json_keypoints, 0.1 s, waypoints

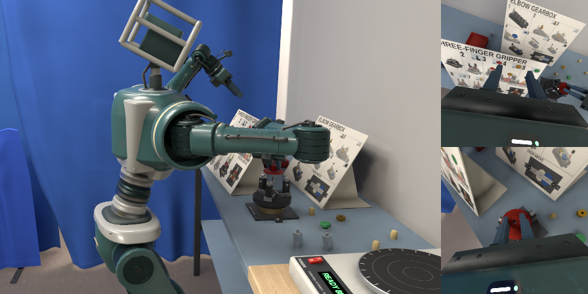R 428 -40 167, 50 49 -71, 70 -71 0, 22. L 443 279 371, 70 -12 -70, -17 -99 1, 50. Base. Camera -362 -1305 580, 41 88 -23, 91 -42 3
{"right": {"points": [367.6, -99.5, 252.3, 412.7, -25.3, 166.9, 442.4, -55.2, 166.9]}, "left": {"points": [358.7, 293.8, 455.4, 436.7, 244.4, 371.2, 448.5, 313.4, 370.7]}, "base": [0.0, 0.0, 0.000]}

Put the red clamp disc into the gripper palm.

{"right": {"points": [368.8, -100.2, 240.1, 420.4, -33.1, 154.5, 434.8, -47.2, 154.4]}, "left": {"points": [359.4, 293.5, 456.4, 436.8, 244.3, 371.4, 448.6, 313.3, 371.0]}, "base": [0.3, -0.4, 0.000]}
